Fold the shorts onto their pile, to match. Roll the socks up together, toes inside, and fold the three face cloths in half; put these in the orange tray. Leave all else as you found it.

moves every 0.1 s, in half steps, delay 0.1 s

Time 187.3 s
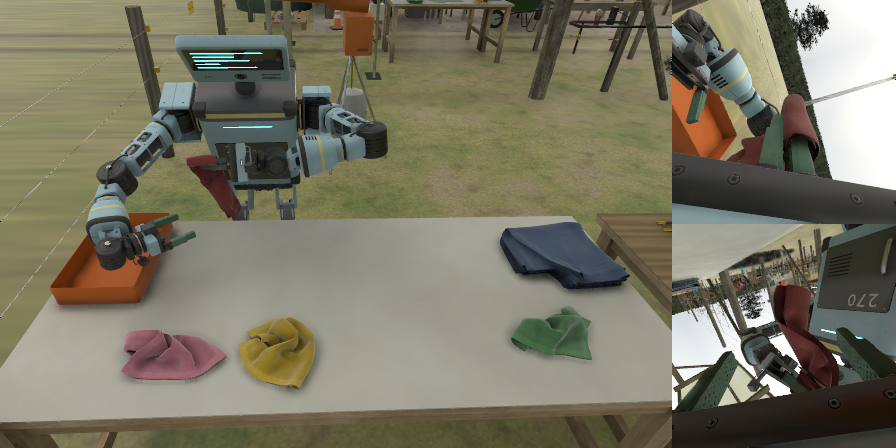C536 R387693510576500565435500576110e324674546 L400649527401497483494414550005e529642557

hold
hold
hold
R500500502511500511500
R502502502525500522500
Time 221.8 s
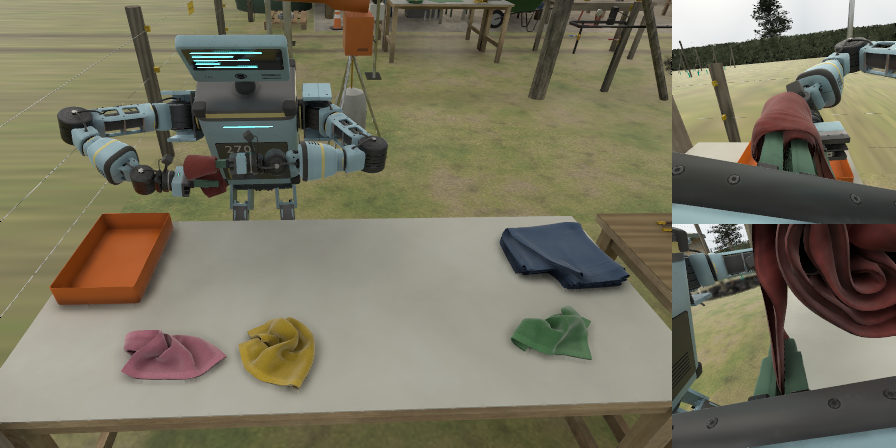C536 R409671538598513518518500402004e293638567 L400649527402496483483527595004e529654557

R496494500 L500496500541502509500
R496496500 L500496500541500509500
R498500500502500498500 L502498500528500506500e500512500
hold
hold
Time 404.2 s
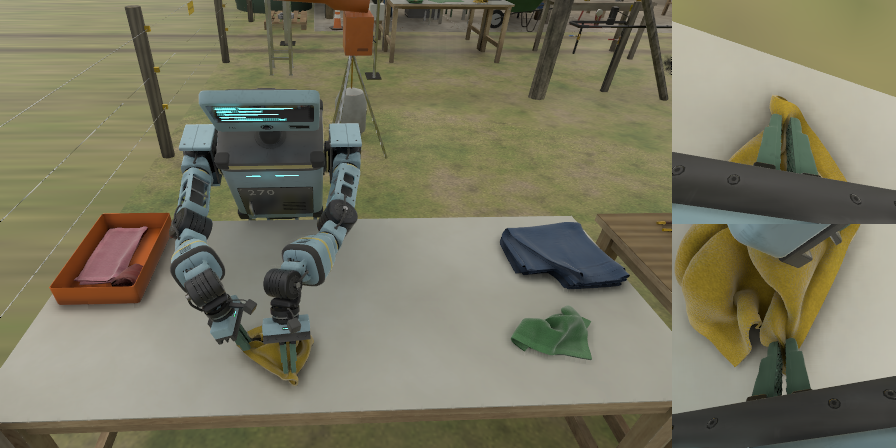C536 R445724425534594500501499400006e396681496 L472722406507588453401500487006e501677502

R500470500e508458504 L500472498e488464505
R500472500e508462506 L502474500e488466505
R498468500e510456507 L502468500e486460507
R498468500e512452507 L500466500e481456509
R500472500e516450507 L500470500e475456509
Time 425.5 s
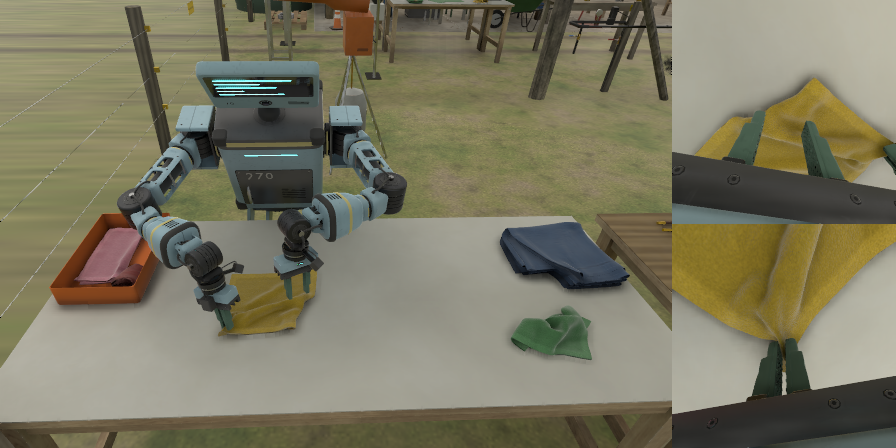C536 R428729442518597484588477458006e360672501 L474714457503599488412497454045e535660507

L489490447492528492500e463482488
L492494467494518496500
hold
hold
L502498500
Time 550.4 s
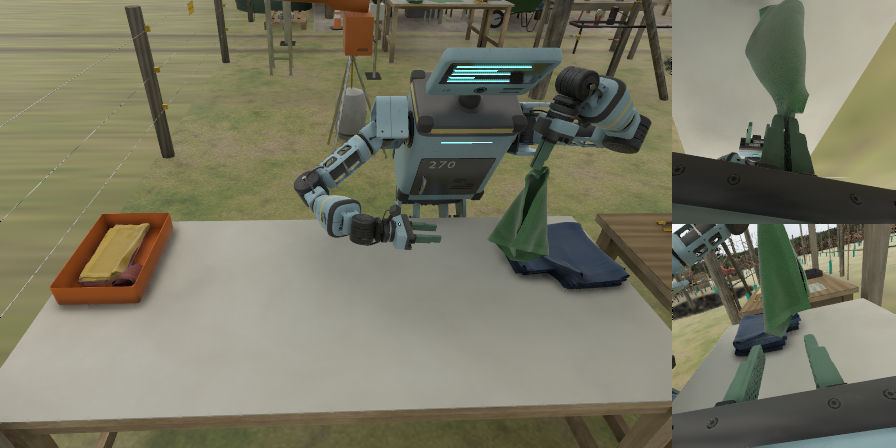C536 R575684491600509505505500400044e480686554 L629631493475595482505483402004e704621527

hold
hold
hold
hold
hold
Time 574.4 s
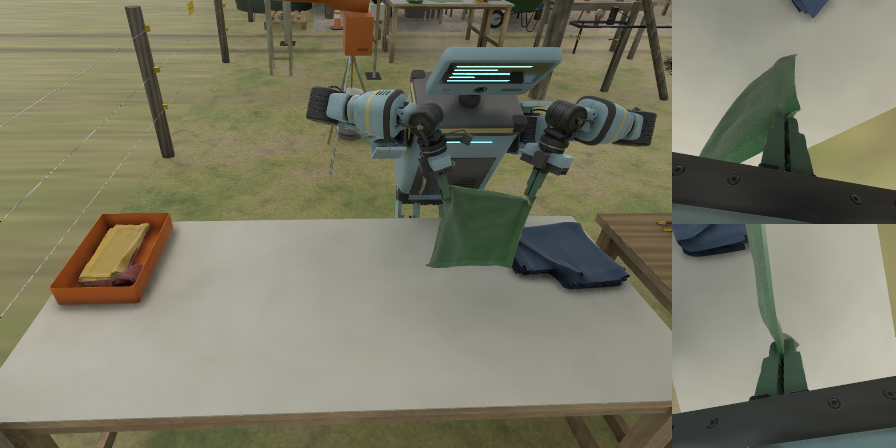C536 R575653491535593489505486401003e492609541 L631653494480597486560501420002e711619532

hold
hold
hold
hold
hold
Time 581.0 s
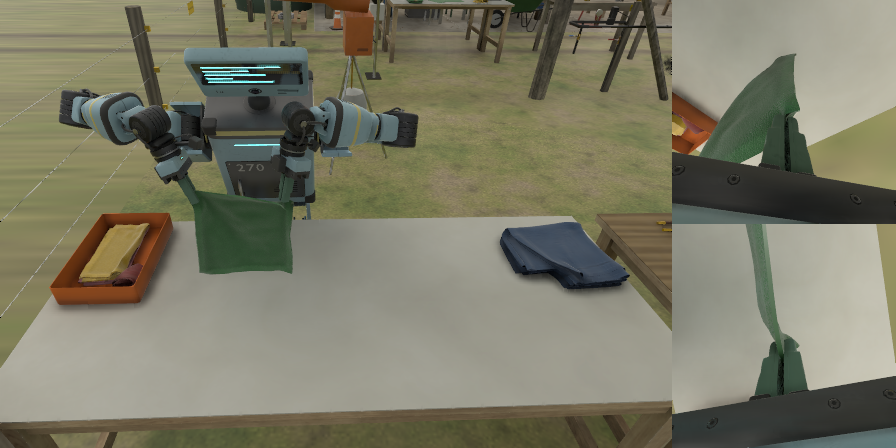C536 R409653481535593490507486401003e325609529 L465653484481597485562501422002e543619525

B500488500
B500490500
B500491501
B500493501
B500495500
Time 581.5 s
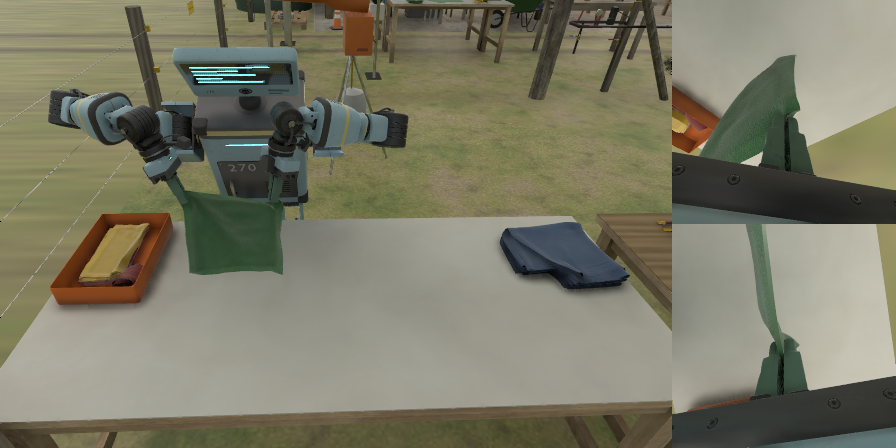C536 R402653480535593490508486401003e317609528 L458653484481597485562501422002e536619524

hold
hold
hold
hold
hold
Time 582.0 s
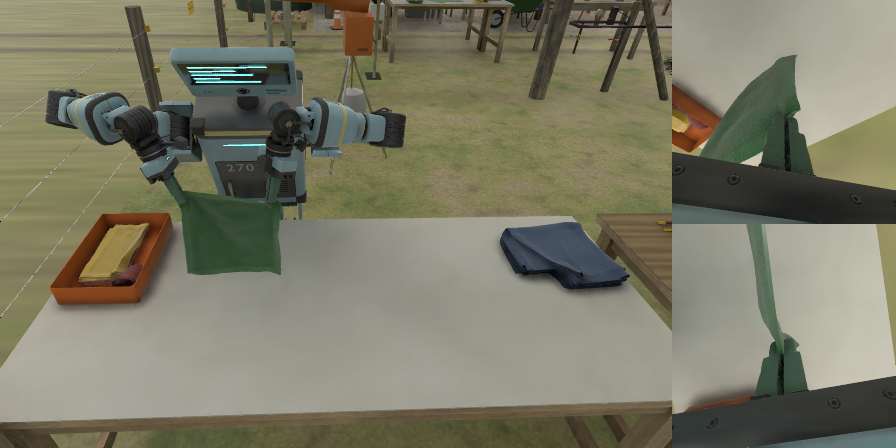C536 R401653480535593490508486401003e317609528 L457653484481597485562501422002e536619524

hold
hold
hold
hold
hold
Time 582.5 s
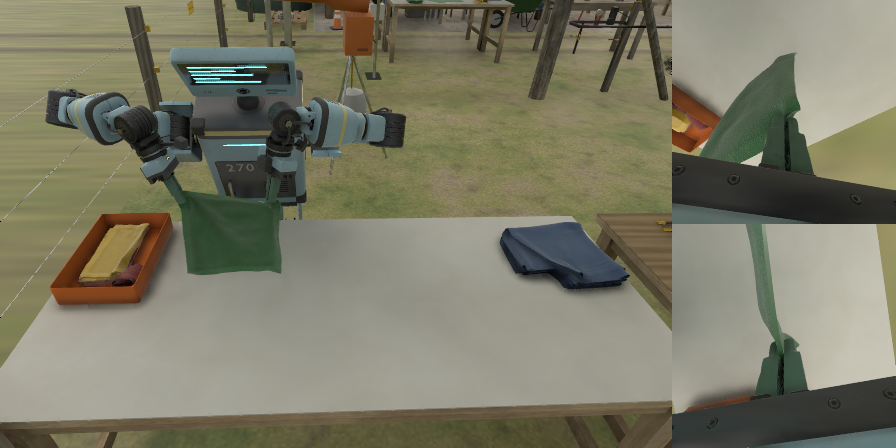C536 R401653480535593490508486401003e317609528 L457653484481597485562501422002e536619524

hold
R500502504 L500500504
R492506528504500500500e484518503 L492506528504498500500
R484510555508500501500e470534506 L485512553508494501500
R480514567508502501500e465536512 L482514563512492503500
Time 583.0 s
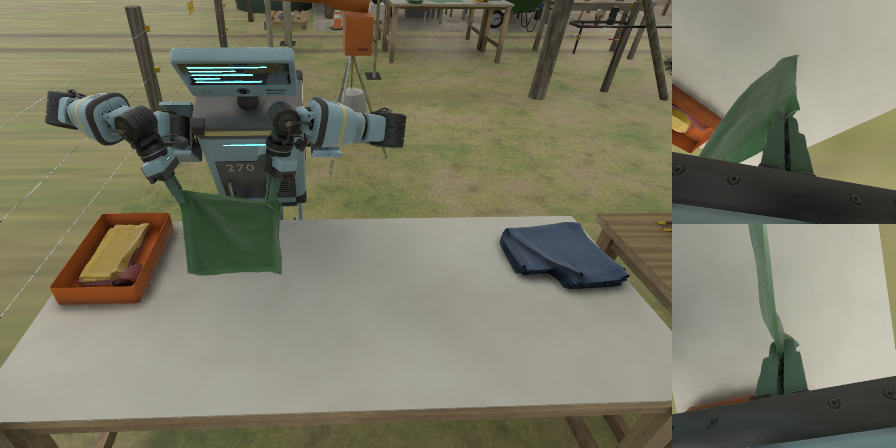C536 R400654484535593492507488401003e313613529 L456654488481597487563502422002e536619525

R482514567508502501500 L482514565512494503500
R482516567510500501500 L484516565512494503500
R484514567510500501500e473526518 L484514563512494501500
R482516567510500501500 L484514563512494501500
R482516563510500501500 L482516561510494503500e500496502
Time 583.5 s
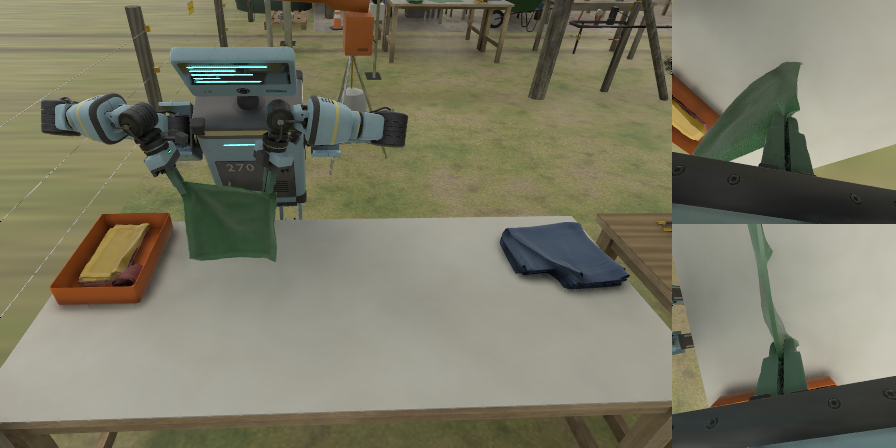C536 R395658503534594498506496400003e305620534 L451658506480598496568511427002e537619525

R489520543508500501500 L489522541506496502500e502498502
R497530522 L497530520504496500500
R501536510 L499534510
R499536508 L499534510502498500500
R499532510 L499534510502496500500
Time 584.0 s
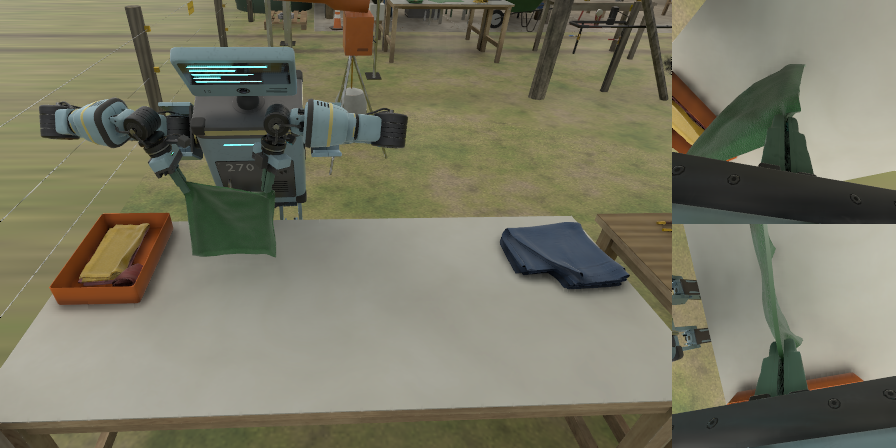C536 R393664511534594502505500400003e302622537 L449664514479598499570514430002e537620525

R499532508 L499532508
R501528490 L501526488
R502522468 L502522468
R503518458 L503520458
R501518456 L503520458
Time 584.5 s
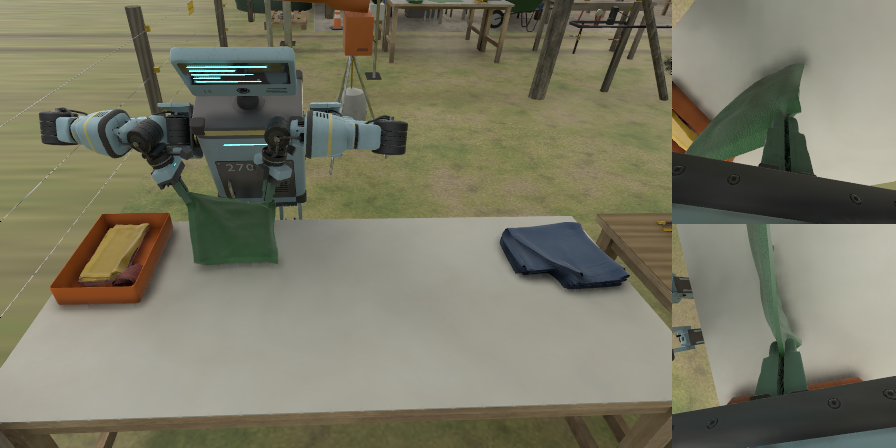C536 R393672510534594502506500400003e302626535 L449672512479598499571515431002e537625523

R501518458 L503518458e498508496
R503520460e513498485 L503520458
R503526458e513502483 L503526456
R503532454 L503534454
R501536454 L503538454
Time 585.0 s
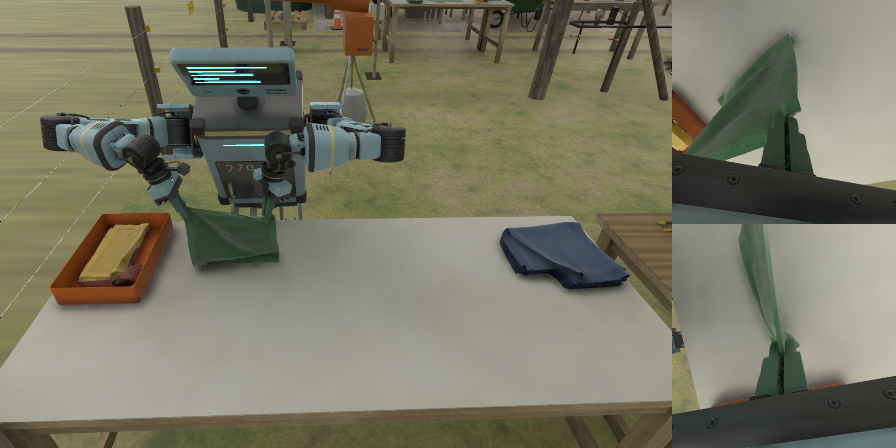C536 R394678498534594502505500400003e305627530 L450678501479598500571515431002e536629521

R501536454 L503538456498498500500
R503536454 L501536456
R503538456 L503538454
R501542456 L503542454
R501544456e517514479 L503544458
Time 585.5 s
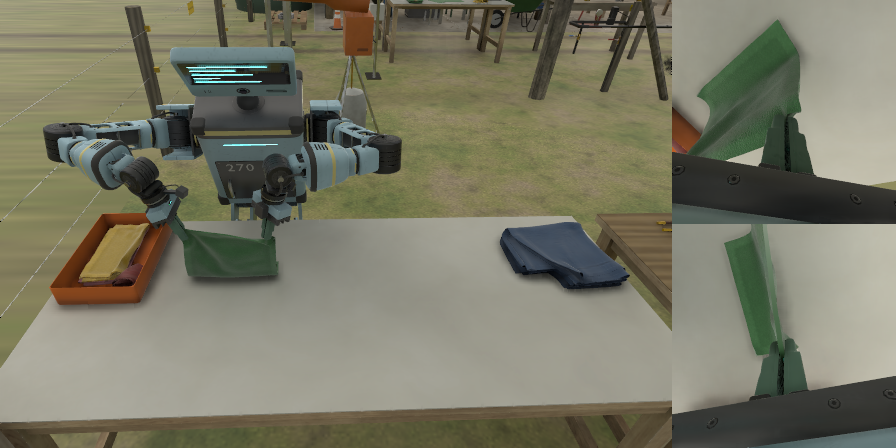C536 R394688485534594502506500400003e309632524 L451688488479598499572515432002e534636518

R503544458e519508479 L503544458
R503544458e519514479 L503544458e487518491
R503544458 L503546458
R501544458 L501542456
R501546458 L503548458
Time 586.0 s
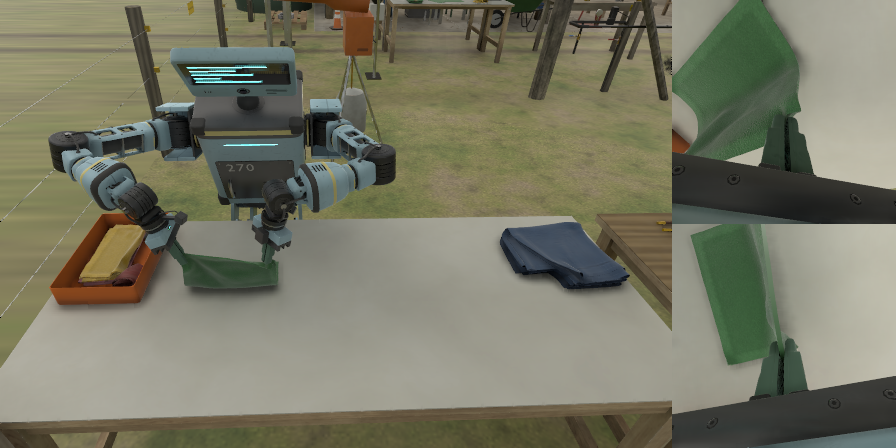C536 R395701474534594502506500400003e314637518 L451700476479598499571515432002e530642516

R503544458 L503544458
R503542460 L505544460
R500542462 L502542462
R500542464 L502542462
R502542464 L500542464
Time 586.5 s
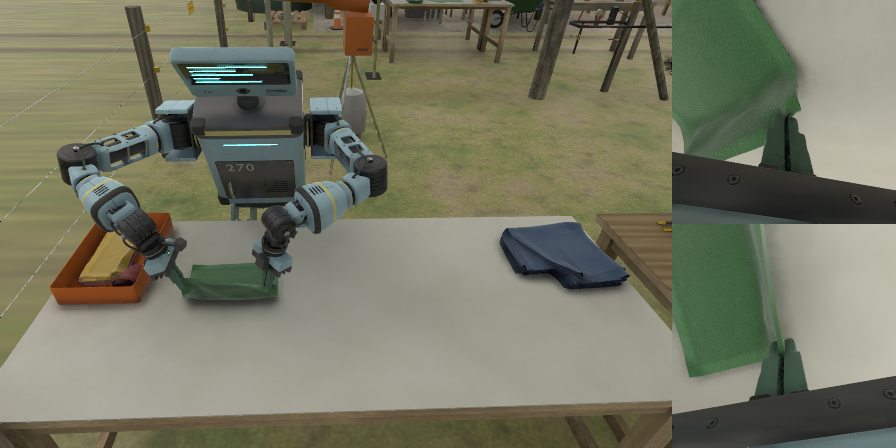C536 R395713462534594502506500400003e321644513 L452713465479598499571515432002e524650513

R502542462e529518482 L502542464
R500542462 L502542464
R500540464 L502542464e468518492
R502538466 L502538466
R501524478 L501524478
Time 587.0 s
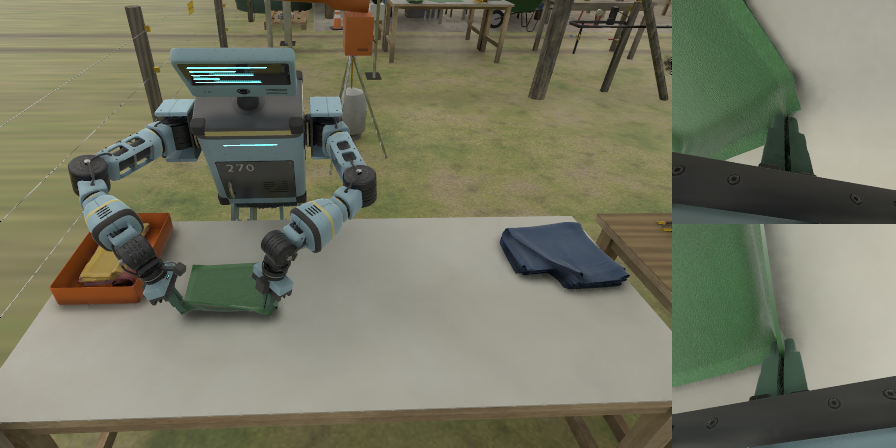C536 R396725452534594502506501400003e329650508 L452725455479598499571515432002e517657511

hold
hold
hold
hold
hold
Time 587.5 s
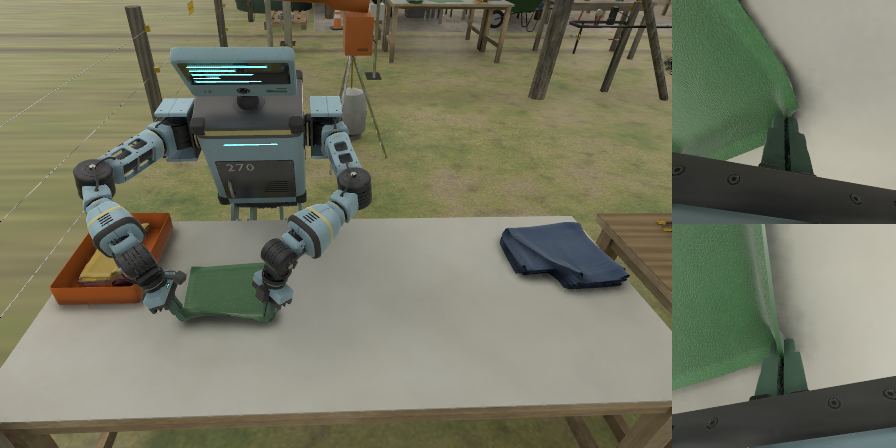C536 R396728450534594502506500400003e331653507 L452728452479598499571515432002e514658510

hold
L498500498
hold
hold
hold
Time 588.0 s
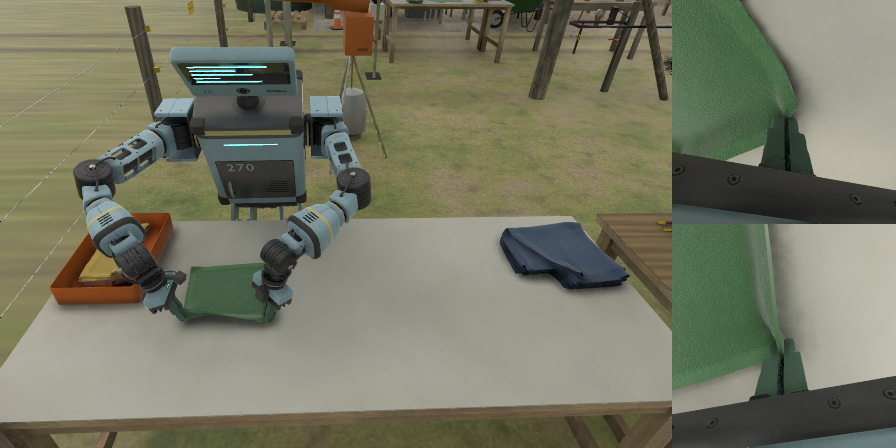C536 R396728450534594502506500400003e331653507 L452728452479598499571515432002e514658510

hold
R500504498500502500512 L502500498500500500513
R500508496500502500527 L500498496500500500528
R500510494 L500498496
R501508492 L500498494
R499504486500500502500 L507498490500502500500
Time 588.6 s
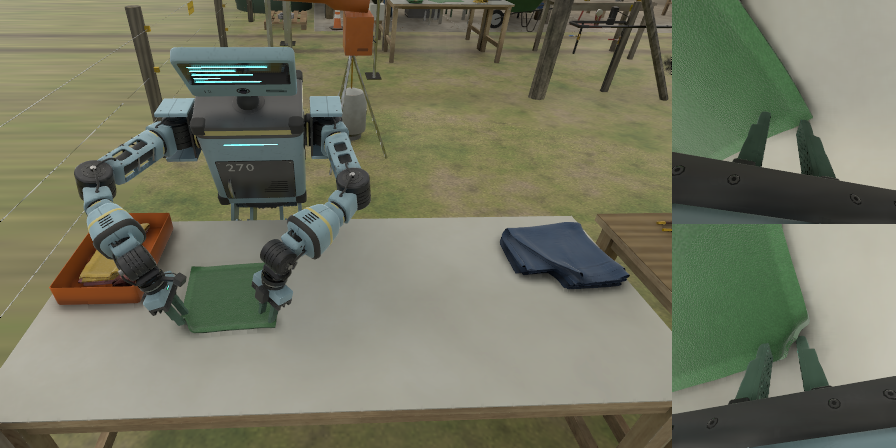C536 R396729449534594502505500400030e333654506 L452727451479598499571515432030e513658510

R499500480 L513500489500506498500
R500498476500500504500 L517500487498506498500
R500498476 L517498485498506500500
R500498476500500504500 L517498483498506500500
R501496478500500504508 L513496487498508500507
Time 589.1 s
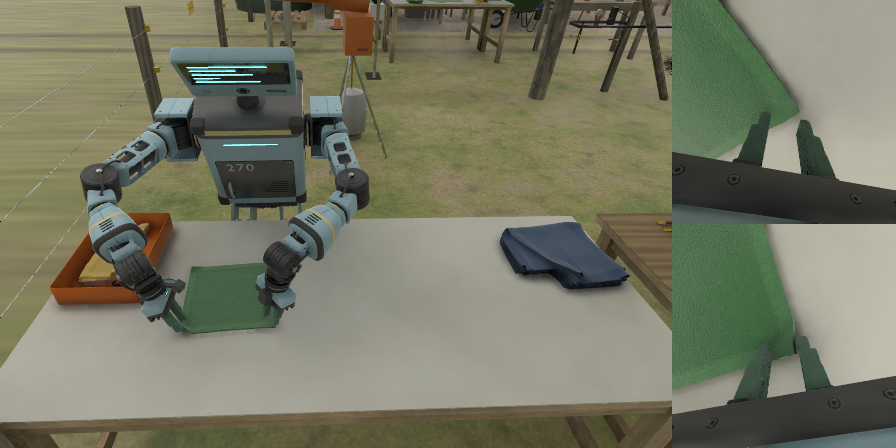C536 R396729443532595502505500400030e337655504 L455727448479598499569514429030e513659510

R502474494500500504500 L500480500496514500500
R503452512500500506511 L489460511496522500508
R503440520497500508500e484452503 L485450517494526500500
R504448526499500508503e486454505 L485456521494528500500
R509468545502500506500e475464512 L481474539494528500500
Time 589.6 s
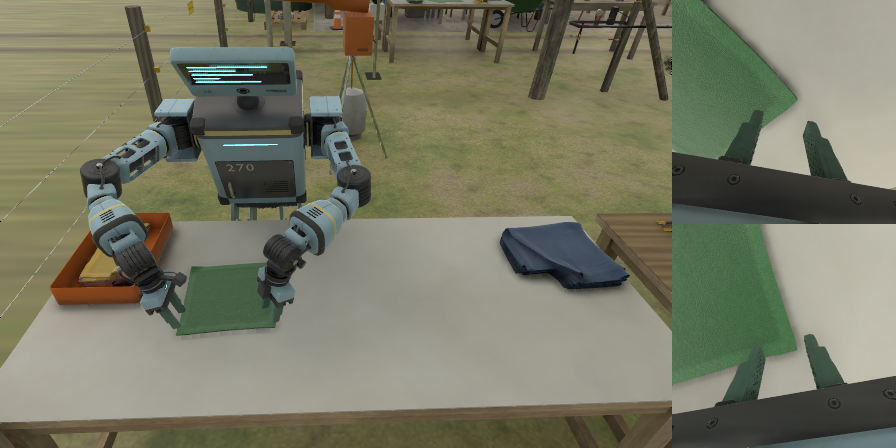C536 R397719444527596501505499400048e337646504 L455719449479598499554510416045e515654510

R512490565500500504503 L478492557494530498505
R511502577500500506500 L479502569496532498500e530490508
R511502577502500506500 L477500571496532498503
R513502577502500506500 L477500569494530498500
R513502575500500504505e483480511 L477502569494530498503
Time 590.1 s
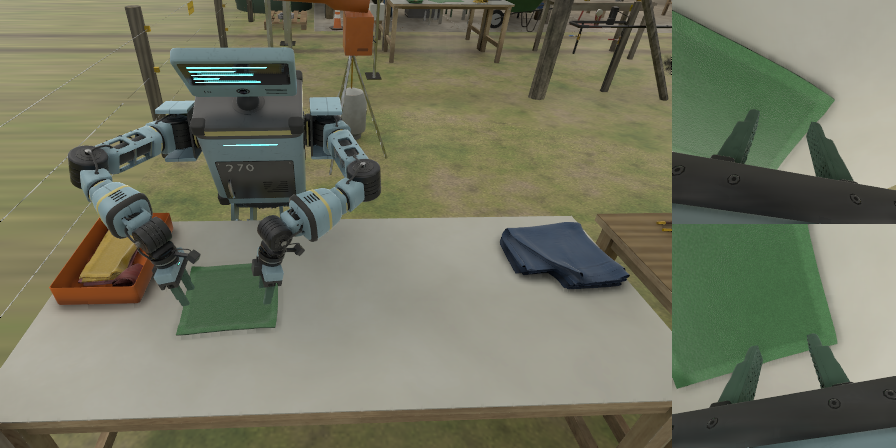C536 R400717462521598501505500400051e329641508 L449717466481598499527505404053e522652512

R513500575500500504500e487480509 L477502569494532498500
R511500573502500506500e494484506 L480502565494530498500
R507502545 L487502539498516498500
hold
R500500500 L498500500
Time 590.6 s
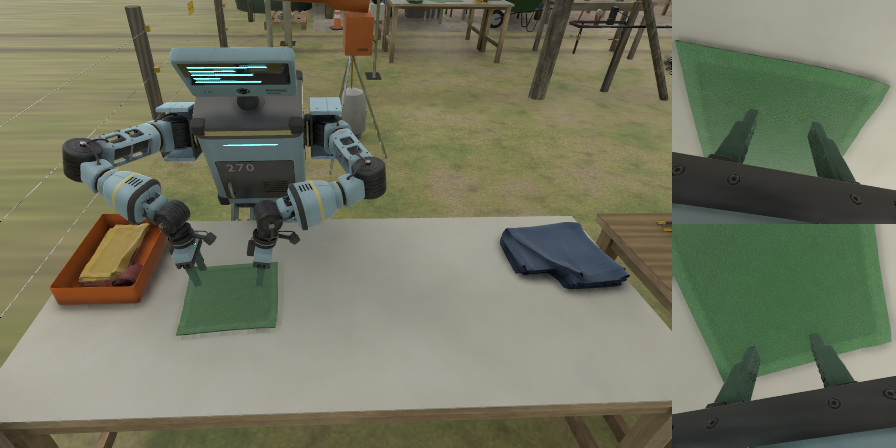C536 R402717479517599501505500400056e326638510 L444717480483598499505499400056e524651513

L500500500
R500504500500498500500 L500502500
R500522496500496500500 L500522500500498500500
R499544492500494500500 L498542500500496500500
R497554488500494500500 L496552500500494500500
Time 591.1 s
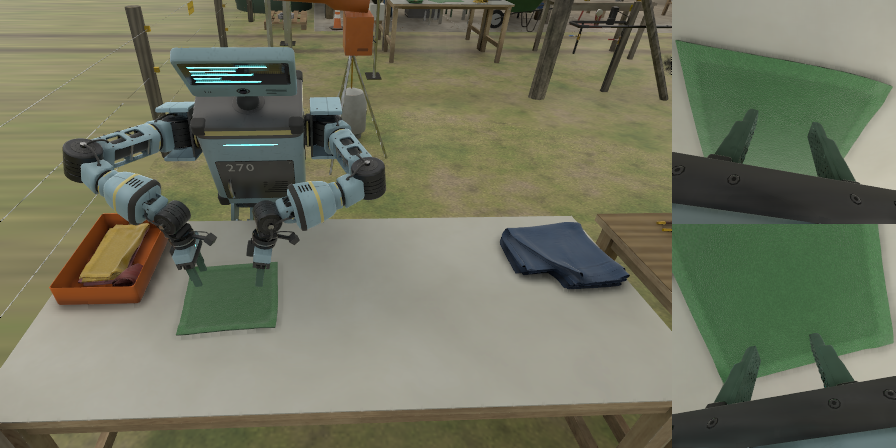C536 R402719478517599501506500400056e327639509 L444719480483598499506500400056e524652513

R497552488500494500500 L496550498500494500500
R497552490500494500500e512524493 L496550500500494500500e492520499
R499550492500494500500e512520493 L496546500500494500500
R498530494 L500528500500496500500
hold
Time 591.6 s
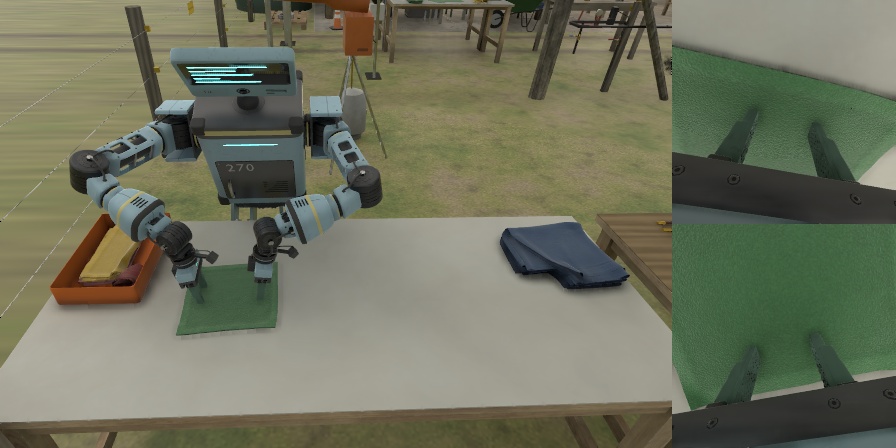C536 R402733476517599503512501401056e330646507 L443732480483598498512500401056e521659512

L500506500
L500506500
R500506500500500500493 L500506500500500500492
hold
hold
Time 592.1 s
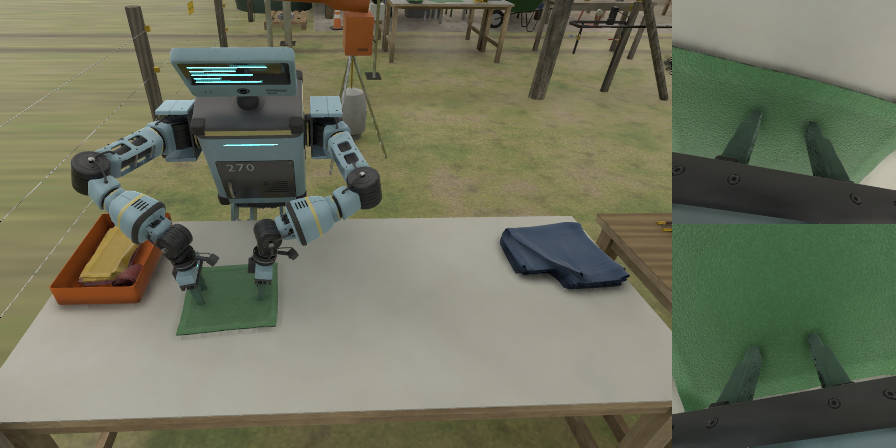C536 R402734475517598503512500401049e330647507 L443733480482598498512500401049e521659512

hold
R498506500500500500492 L502506500500500500493
hold
hold
hold
R498506500500500500493 L502506500500500500492
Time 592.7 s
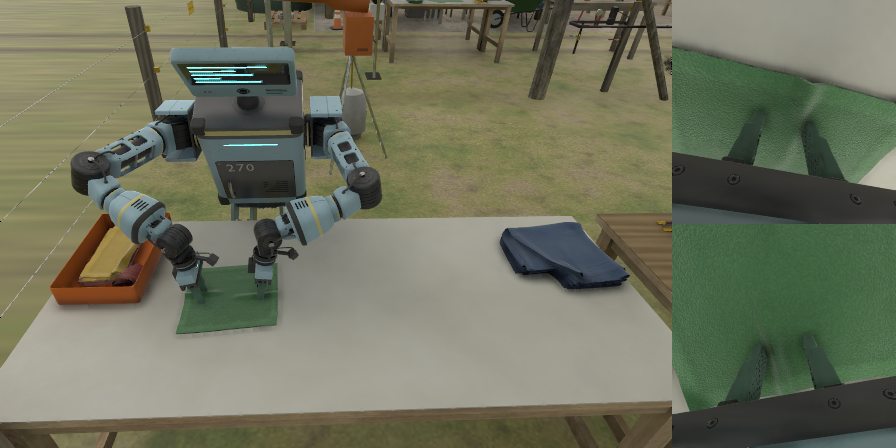C536 R402734475517598502512500401041e330647507 L443733480482598498512500401042e521659512

hold
hold
hold
R498506500500500500493 L502506500500500498493
hold
hold
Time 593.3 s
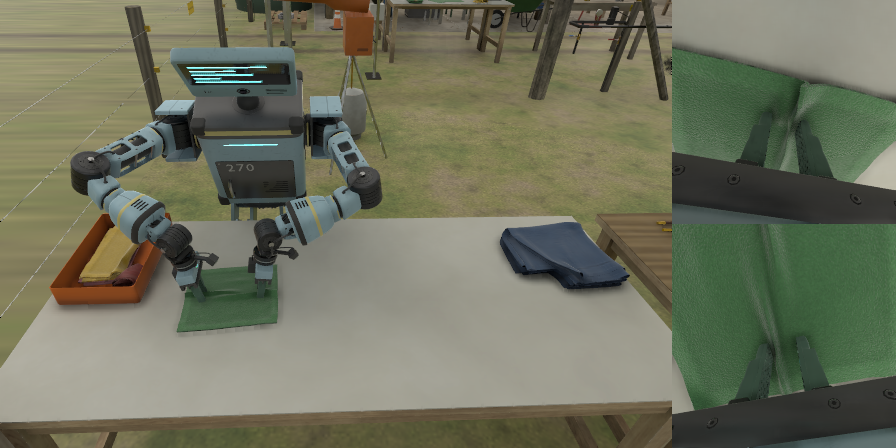C536 R402734475518598502513500401028e330647507 L443733480483598497513500401027e521659512

hold
R500506500500500502492 L500506498500500500493
hold
R498506498500500500500
hold
R500506500500500500493 L500506500500500500493
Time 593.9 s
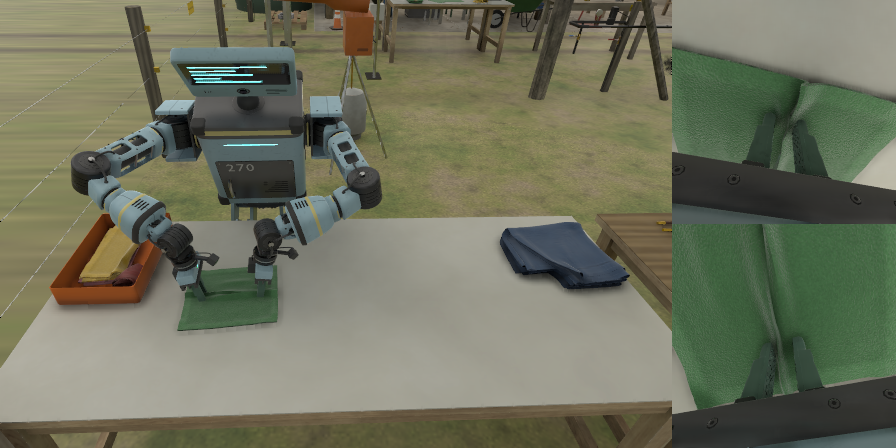C536 R402734475517599502513500401020e330647507 L443733480482598497513500401021e521659512

hold
hold
hold
R498506498500500500494 L502506500500502500494
hold
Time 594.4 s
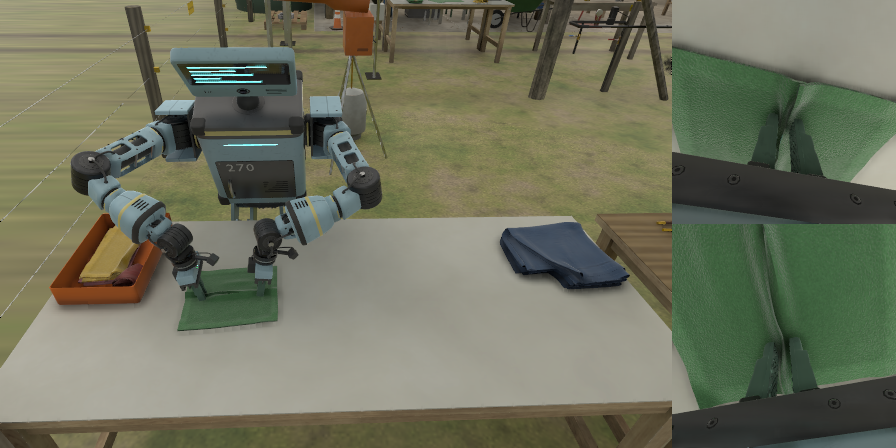C536 R402734475517599502513500401009e330647507 L443733480482598497513500401009e521659512

hold
R500506500
R500506500500500500495
hold
R498506500
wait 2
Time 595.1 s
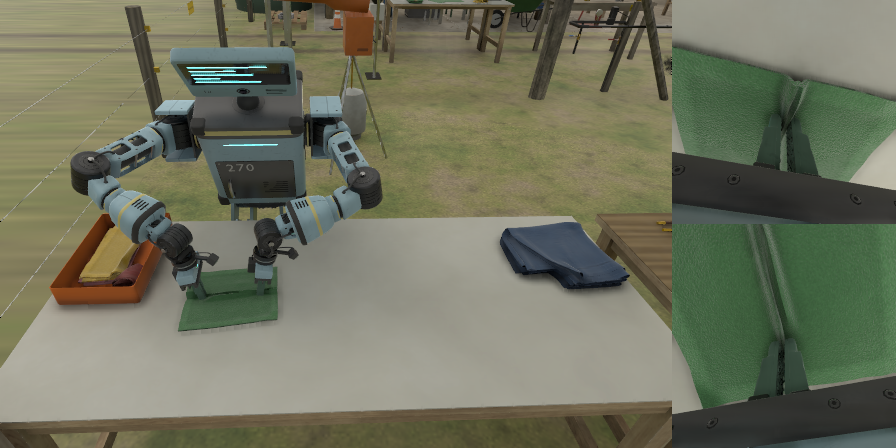C536 R402734475517598502513500401004e330647507 L443733480482598497512499401008e522659512

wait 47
R500486500 L502488498
R500466500 L502468498
R500454500 L500456498
R500452502 L500454502
R500452502 L500454502
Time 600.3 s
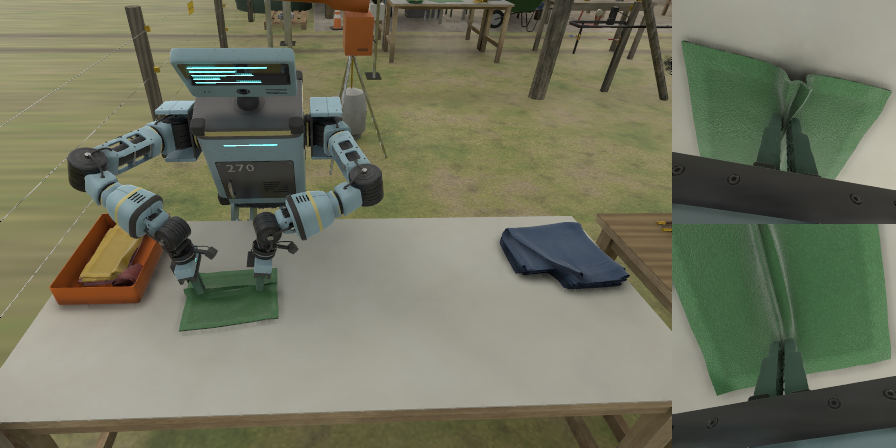C536 R402727475517599502513500401004e329644508 L443726480482598497512500401008e522656512

R500452500e496468506 L500454500
R500444500 L500448498
R500436500 L500438500e502462500
R500434502 L500434502e502460500
R500432502 L500432500e500464500
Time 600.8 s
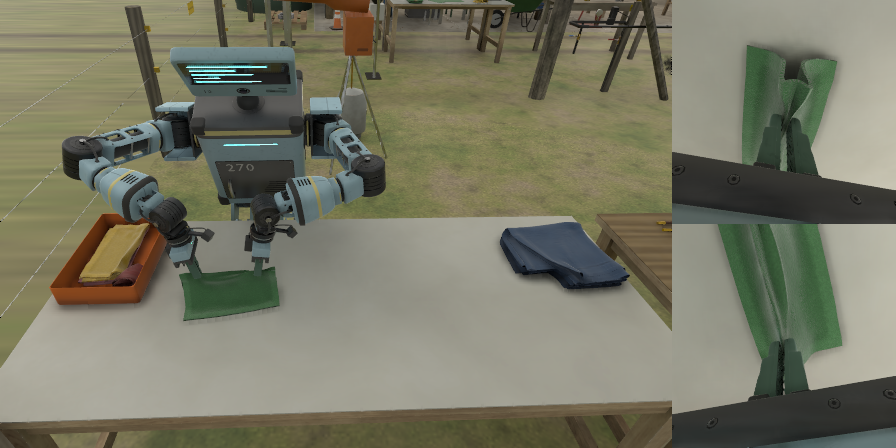C536 R402711475517599502513500401004e327636510 L443711480482598497512499401008e524648512

R500434500 L500432500e502466502
R502434500500502500500 L500432498e498464502
R501440510502512500500 L500438494500510500500
R501446520502520500500 L499446488502520500500
R499448522500524500500 L499450486502524500500
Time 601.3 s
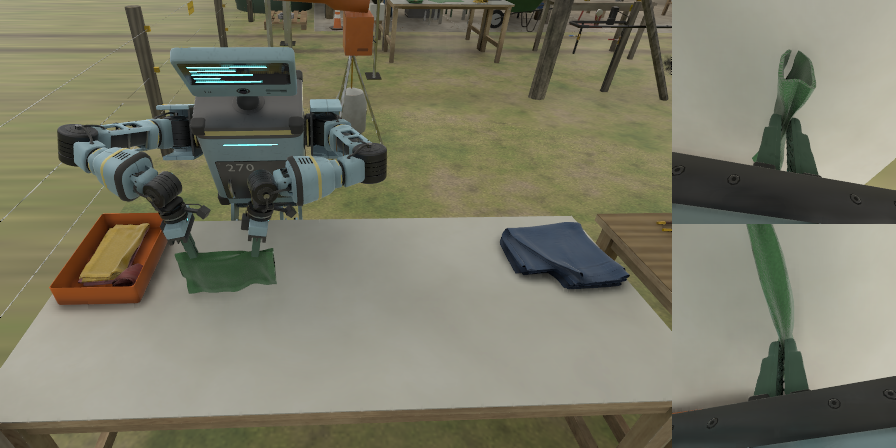C536 R402693477517599501507500400004e325628512 L443693479482598498507500400008e524639513

R499448522500526500500 L499448486500526500500
R501448522502526500500e493466518 L499446486498526500500
R501452520502524500500e495464518 L499452488498522500500
R501470512500514500500e497480510 L501472492500514500500
L500490496
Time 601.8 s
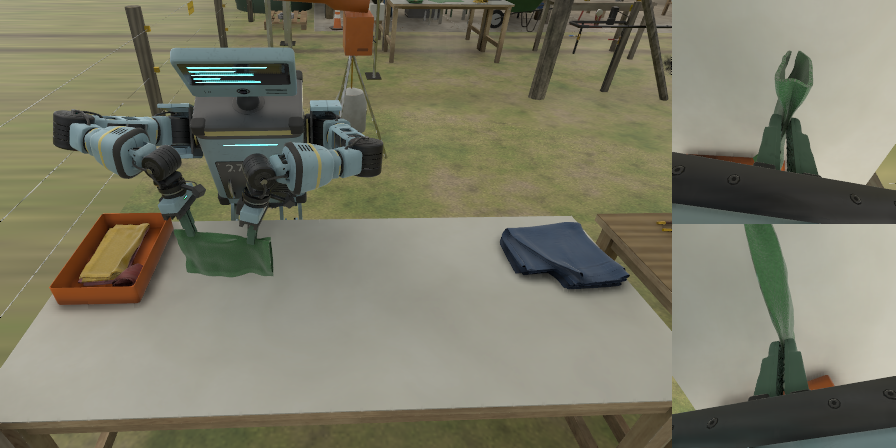C536 R402679482517599497485500401004e323619517 L443679476482598503484500401008e520633512

hold
L500502500
hold
R500500500500502500500
hold
